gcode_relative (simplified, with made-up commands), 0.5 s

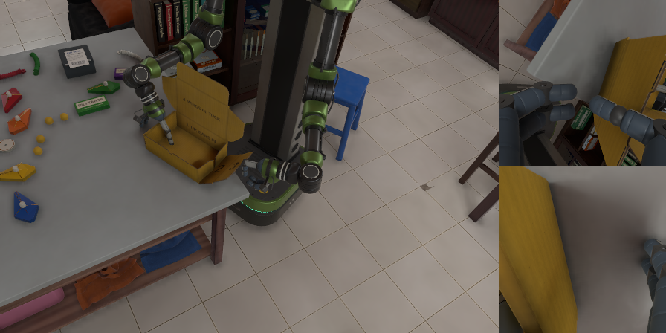R 544 -155 764, 0 1 -100, 1 -100 -1, 126, tips 0 -75 146, 12 74 146, -12 74 147. L 519 254 816, 20 -66 -73, 21 -69 69, 13, tips 0 15 129, 12 -14 130, -12 -14 130. Base. Camera 1216 702 1886, -54 -34 -77, -62 78 9

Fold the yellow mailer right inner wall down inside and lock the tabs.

T1 G91 G1 X0.0 Y0.0 Z0.0 A0.0 B0.0 C0.0 S116.7
T2 G91 G1 X3.9 Y-65.0 Z25.9 A-4.2 B-1.2 C-5.0 S12.2
